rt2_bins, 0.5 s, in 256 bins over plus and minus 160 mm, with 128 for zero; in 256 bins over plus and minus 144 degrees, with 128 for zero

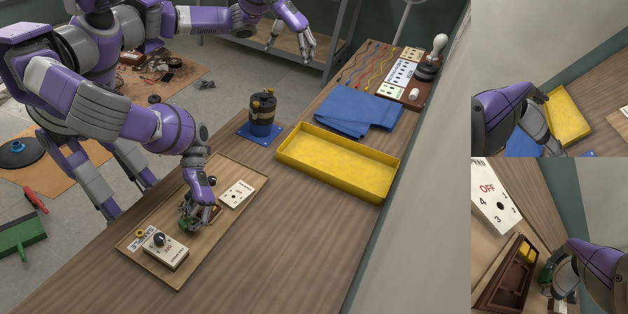R 493 -169 36, -14 -55 -82, 96 -27 2, 27, tips 16 24 124, 24 65 126, 7 66 125, -10 43 56. L 525 251 342, 1 0 -100, -100 0 -1, 96, tips 15 12 123, 21 -106 124, 4 -106 125, -13 -107 122. Base. Camera 840 -590 761, -35 65 -67, 86 51 5

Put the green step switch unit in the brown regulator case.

0 128 128 127 127 129 129 223 127 128 129 128 128 128 128 128 128 128 128 128 128 128 128 128 128 128 0 128 128 128 128 128 128 128 128 128 128 128 128 128 128 128
